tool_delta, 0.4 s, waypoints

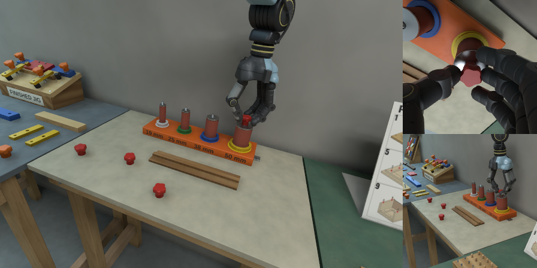R 169 240 572, 1 100 0, 98 -1 20, 24, tips 0 -23 175, 30 16 176, 0 24 179, -30 14 176. Camera 384, 6 49 87, 99 -12 0

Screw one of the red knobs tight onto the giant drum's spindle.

R501501498500500525502t500499500i500501500m500501500r500500500
